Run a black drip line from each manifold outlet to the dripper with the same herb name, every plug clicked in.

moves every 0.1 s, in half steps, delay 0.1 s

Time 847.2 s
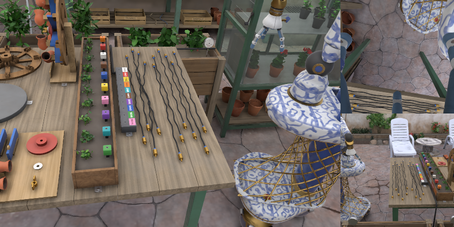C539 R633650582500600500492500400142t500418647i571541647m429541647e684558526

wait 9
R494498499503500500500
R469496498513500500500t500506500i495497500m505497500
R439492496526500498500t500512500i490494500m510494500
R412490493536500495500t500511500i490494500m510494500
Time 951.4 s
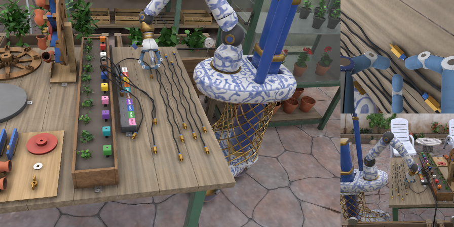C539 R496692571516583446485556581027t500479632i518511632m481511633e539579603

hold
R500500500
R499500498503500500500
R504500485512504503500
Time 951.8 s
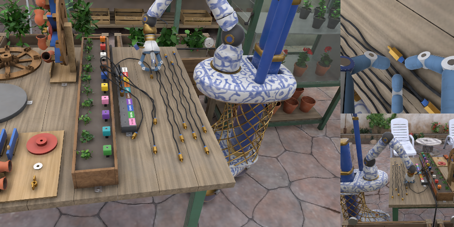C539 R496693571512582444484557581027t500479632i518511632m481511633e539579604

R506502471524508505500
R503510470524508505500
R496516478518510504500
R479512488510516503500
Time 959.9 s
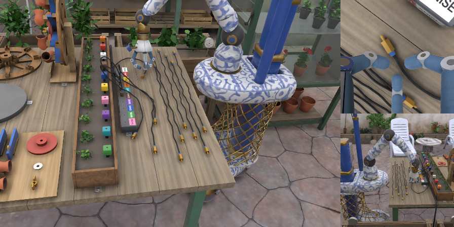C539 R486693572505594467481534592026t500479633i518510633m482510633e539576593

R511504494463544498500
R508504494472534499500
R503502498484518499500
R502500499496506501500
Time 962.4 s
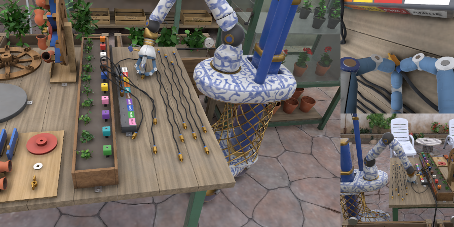C539 R486696564489581442516559579010t500488631i512506631m488506632e539580605

R500464500516500498500m506498497
R499456496530500493500t500502499i494497496m506498496
R498450494537500492500i493497496m507498496
R498454497537500492500t500503498i492497495m508497495
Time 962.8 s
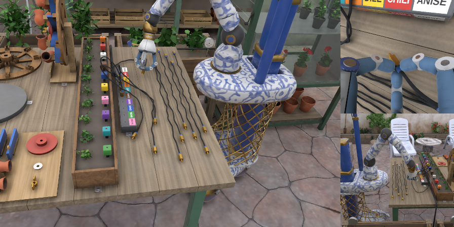C539 R486688564492589455517546587010t500488631i512506631m488506632e544573596

R499470498524500495500i492496494m509497494
Rt500504498i491496494
Ri490495493m510496493
hold
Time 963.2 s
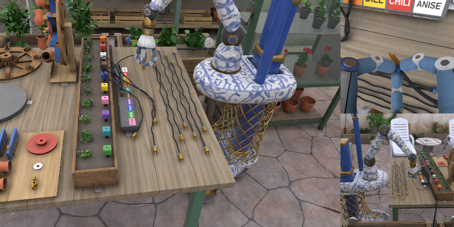C539 R486684565494594468518533593010t500488630i512506632m489506632e549569586

hold
Ri490496493
hold
hold
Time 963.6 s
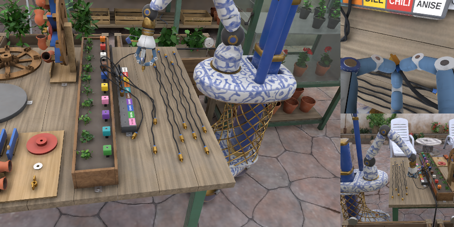C539 R486684565494594468518533593009t500488631i512506632m489506632e549569586

hold
hold
hold
R497494500503498500500
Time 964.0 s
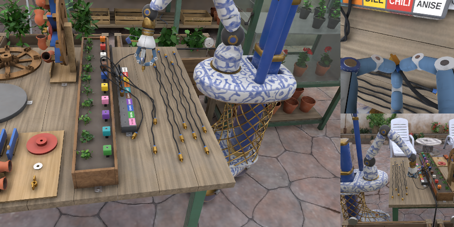C539 R486684565494594468518533593009t500488631i512506632m489506632e549569586

R486472498511490504500
R473448498520480510500
R466432498527472512500
R460422497531468514500t500503499i489496492m511497492
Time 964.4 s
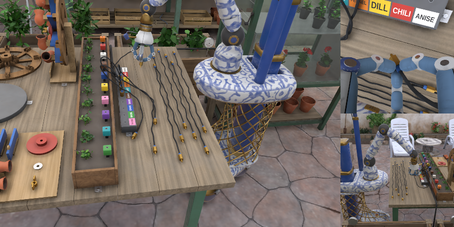C539 R482676565492597477506524597009t500488631i512506632m489506632e551567584

R459420496531468514500
R458420491532468513500
R455424486534468512500
R454428479533468510500
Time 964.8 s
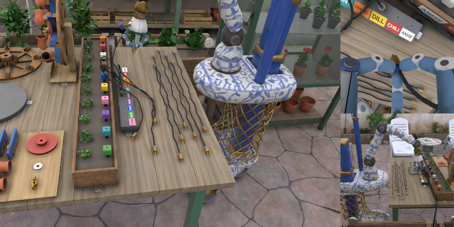C539 R473658564485599498481499598009t500488631i512506632m489507632e556565578

R455434474534468509500
R454438469533468508500
R454442462534470505500
R453446460532472503500i489497492
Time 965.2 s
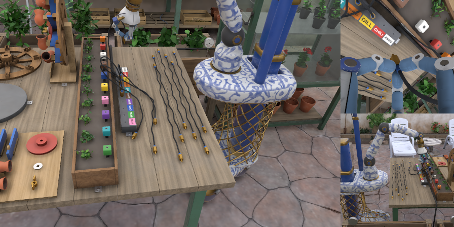C539 R463644558476596518459474587009t500488631i512506632m489507632e554567572

R458454461530474503500e467524472
R466462468525480504500m510495492
R480478483514488502500
Ri492497495
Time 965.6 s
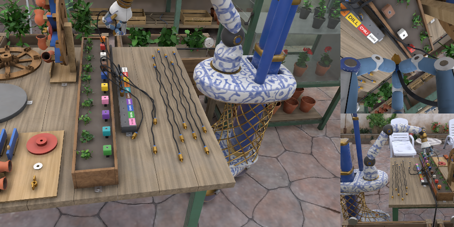C539 R454634551470590532446457572008t500488632i510506630m490507631e547572565

R500500500
hold
hold
Rt500507495i491495495m510494493
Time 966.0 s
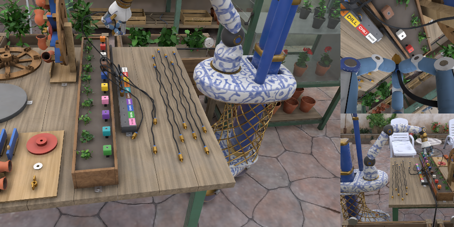C539 R454634551470590532445456571008t500488632i510506630m490506631e546572565

hold
Rt500507496
hold
Rt500507496i491495494m510494493
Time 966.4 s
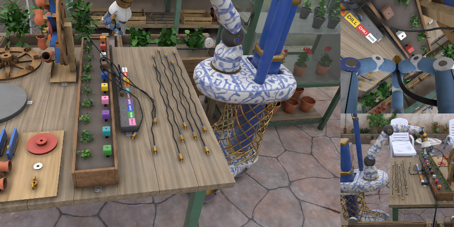C539 R454634551470590532445456571007t500489632i510505631m490506631e546572565

hold
B500502500
B500508500
B499516500
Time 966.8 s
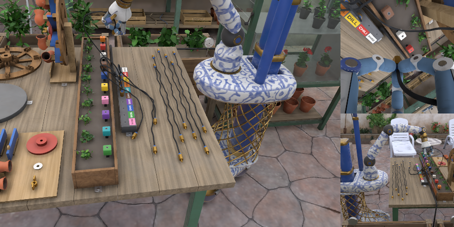C539 R454634550470590532445456571006t500489632i510505631m490506632e546572564

B499524501
B499530501
B499536501
B498541501
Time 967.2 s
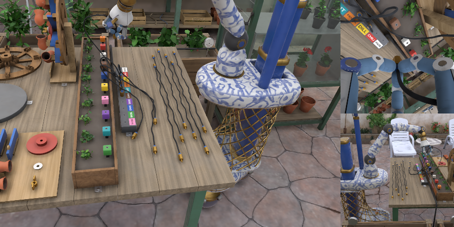C539 R457634539470590532445456571006t500489632i510505631m490506632e549572555

B498545501
B498548501
B498550502
B498550502
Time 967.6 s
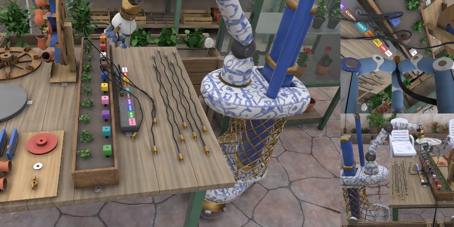C539 R462634519470590532445456571006t500489632i510505631m490506632e553572536

B498550501
B498548501
B498545501
B498541501
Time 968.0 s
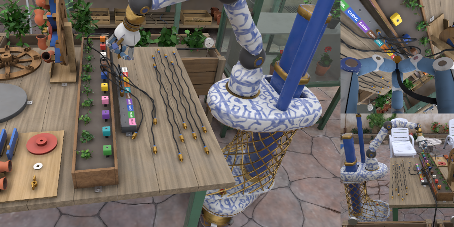C539 R468634497470590532444456571006t500489632i510505631m490506632e559572514

B498536501
B499530501
B499524501
B499517501
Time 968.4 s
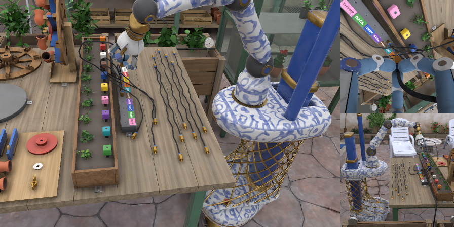C539 R472634482469590532444456570006t500489632i510505631m490506632e563572498

B500509500
hold
hold
hold
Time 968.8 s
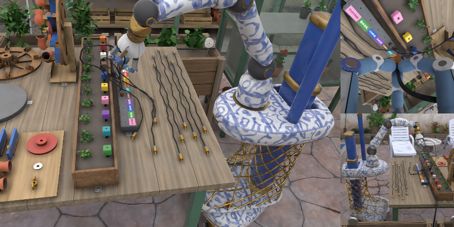C539 R472634479470590532444456570006t500489632i510505631m490506632e564572494

hold
hold
hold
hold
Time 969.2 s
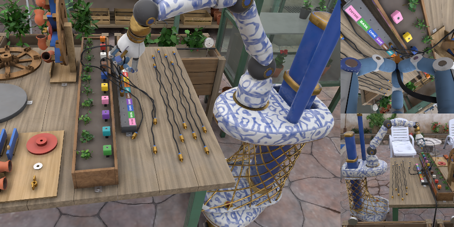C539 R472634479470590532444456570006t500489632i510505631m490506632e564572494

hold
hold
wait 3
R496510471494494495500
R493522440487486490500
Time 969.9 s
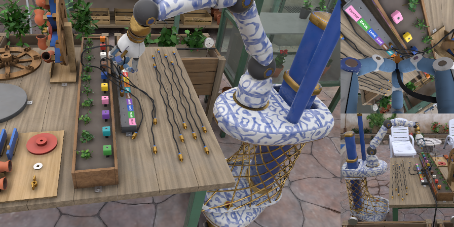C539 R472634479470590532444456570006t500489632i510505631m490506632e564572494

R488530424485482486500
R487532420483480488500
R486532415480480487500
R489532416482480486500
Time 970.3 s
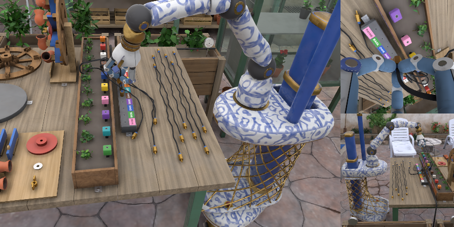C539 R470640463475595519432469567006t500489632i510505631m490506632e557578490

R489534418482480486500
R487538422483482488500
R488546437484484489500
R490552450487486492500
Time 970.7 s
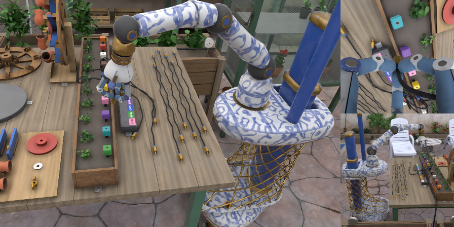C539 R468648444484599503420485559006t500489632i510505631m490506632e547590485

R492552466489490496500
R495546476492494496500
R497526490
R499508498498498501500
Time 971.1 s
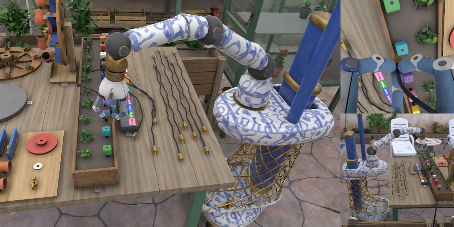C539 R467659435490599495415494553006t500489632i510505631m490506632e542598482

hold
hold
hold
hold
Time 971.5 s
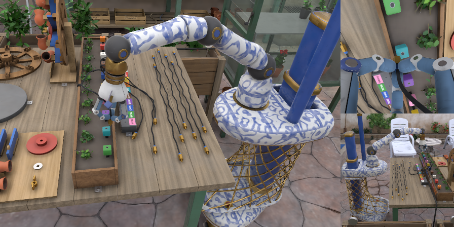C539 R467660435489599494415494552006t500489632i510505631m490506632e542598482

hold
R500498500
hold
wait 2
R488510504500500503500
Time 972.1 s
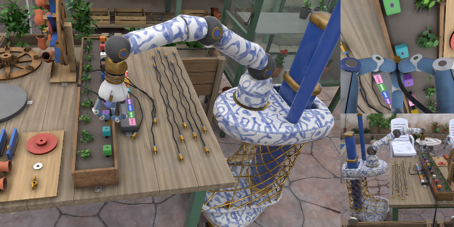C539 R467660435489599494415494552006t500489632i510505631m490506632e542598482

R478518507502500506500
R484514505
hold
hold
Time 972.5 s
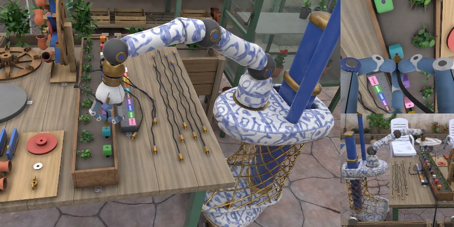C539 R464663436487599495415492552006t500489632i510505631m490506632e541600482

hold
hold
hold
hold
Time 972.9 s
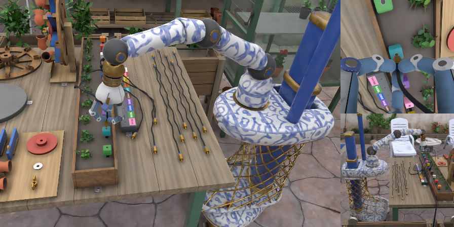C539 R464663436487599495415492552006t500489632i510505631m490506632e541600482

R500500500
R499504498498500501500
R499506498
R502506499
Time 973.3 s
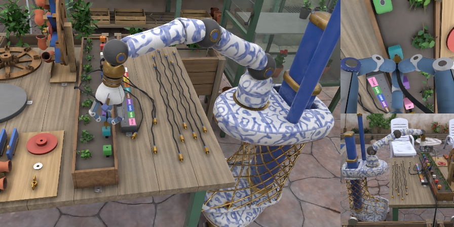C539 R463663436486599494415491553006t500489632i510505631m490506632e541600482

R502506499
R500504500
R500504500
R500504500
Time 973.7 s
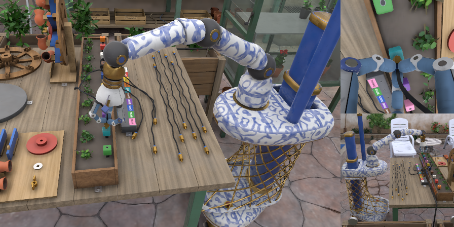C539 R463664435486599494415492553006t500489632i510505631m490506632e541599482

R500506500
R500506500
R500500500
hold
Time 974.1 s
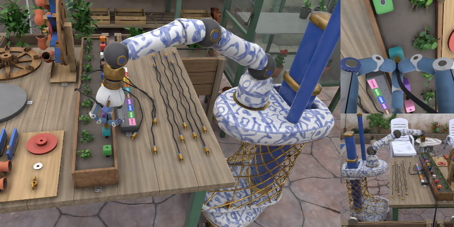C539 R464665436486599494415491553006t500489632i510505631m490506632e541599482

hold
hold
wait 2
R500506500
R500512500t500514490i483491486m518490485
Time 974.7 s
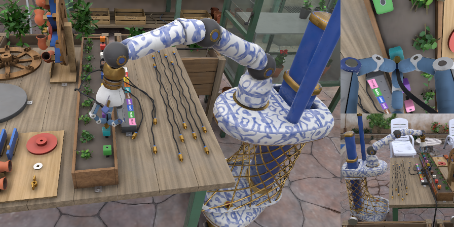C539 R464665436486599494415491553006t500489632i510505631m490506632e541599482

R500518500t500521482i475486474m526485473
R500522500t500523479i472485469m528484468
R499524498m528483468
R497530500
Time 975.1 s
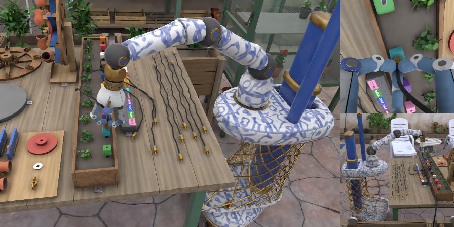C539 R464666435486599494415491553007t500489632i510505631m490506631e541599482

hold
Rt500522481
hold
hold
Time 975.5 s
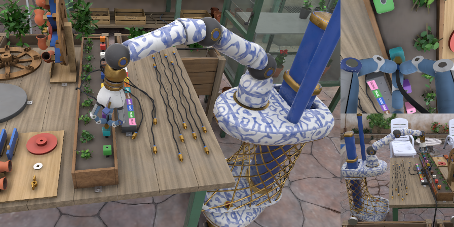C539 R464666436485599494415491553006t500490631i508508631m491506631e541599482

hold
hold
R497528500
R494532499
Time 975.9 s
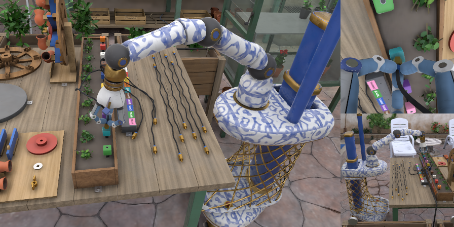C539 R464667436485599494415491553006t500490631i508509631m491506631e541599482

R494538499
R494540499
R497536500
hold
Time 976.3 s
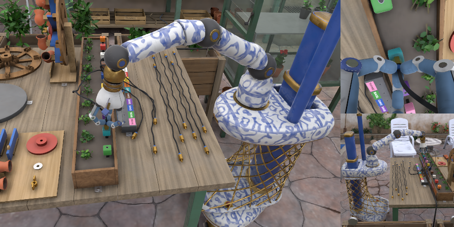C539 R463668436485599493415491553006t500491630i509509631m491506630e541600482

hold
hold
hold
hold
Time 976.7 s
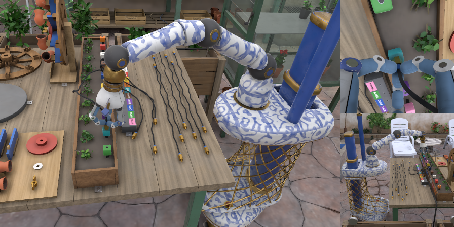C539 R463668436485599493415491553006t500491630i509509631m491506630e541600482

R497516500t500513491i482487484m518489485
R498500501t500501499i497498499m503498499
R500494500t500499500i500501500m500501500
R500490500t500498500i501501500m499501500
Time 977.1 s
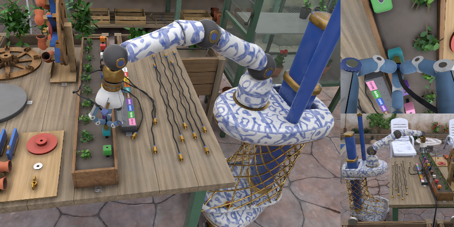C539 R463667436487599494415492552006t500490631i508509632m491506631e541600482

R505486496t500498499i502501499m498502499
R508484494t500497500i503501500m497502500
R516480491t500492501i508502501m493504501
R522476486t500492502m493503502
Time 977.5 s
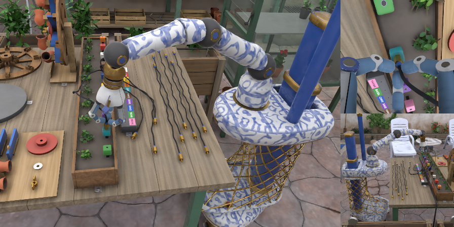C539 R464664435486599494415491553012t500487630i511510632m489508631e541599482

R528466481i506500500
R534458479i503500500m497501501
R546450475503494500500
R562448479507486500500t500499500i501500500
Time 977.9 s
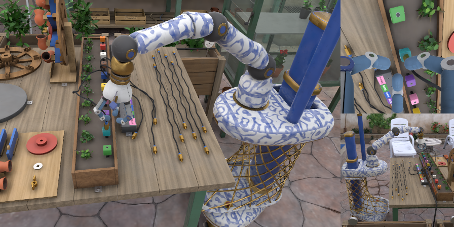C539 R471656431486599494415491552025t500480632i517511632m483510632e546593481

R581452502512476499500m499500500
R599458528514466499500
R609464548516462498500
R608470561518460497500
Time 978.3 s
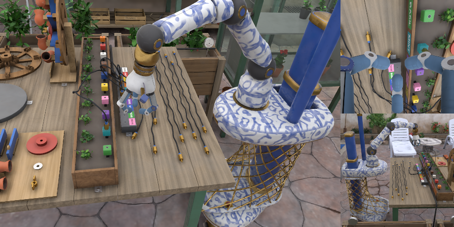C539 R490646434486599500406486532026t500479632i518511632m482511632e558579485

R599476576519458496500
R583482590521454494500
R555492606523454490500
R526500621522456489500
